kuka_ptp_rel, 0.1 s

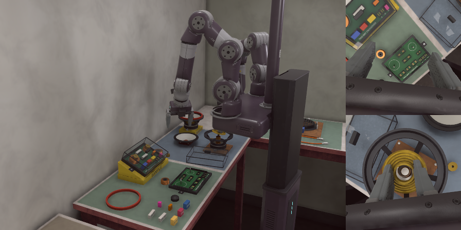R joints 33 20 76 95 111 36 -17, 302 -201 123, 35 42 -83, 77 -64 0, 36. L joints 18 -4 39 135 93 18 27, 302 196 281, 27 -24 -93, -68 -73 -1, 94. Torso joints 920. Base. Camera -565 1387 828, 57 -75 -32, -80 -60 -2

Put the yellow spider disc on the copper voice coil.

R: PTP_REL {A1 0.01, A2 0.25, A3 0.21, A4 -0.34, A5 0.16, A6 0.04, A7 -0.21}
R: GRIP(30.7)
